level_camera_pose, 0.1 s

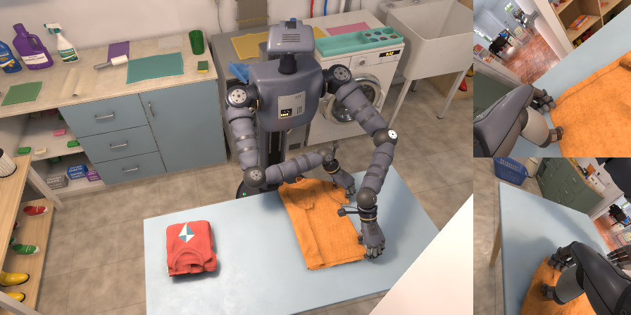R 406 1221 854, 0 100 0, 88 0 -48, 37, tips 15 21 124, 21 73 125, 4 72 124, -13 74 122, -27 76 109. L 429 1221 566, 0 100 0, -22 0 98, 38, tips 15 -20 124, 21 -73 125, 4 -73 125, -13 -74 122, -28 -75 110. Base. Camera 1237, -5 75 66, 100 6 0
R602805463500600500588500452037t500500500i500500500m500500500r500500500l500500500 L607805392500600500478500598038t500500500i500500500m500500500r500500500l500500500 B500500500

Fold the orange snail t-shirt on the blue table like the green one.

R602806463500600501587500452037t500501500m500501501 L607806392500600500478500598031t500493500i500503500m500502500r500505500l500504500
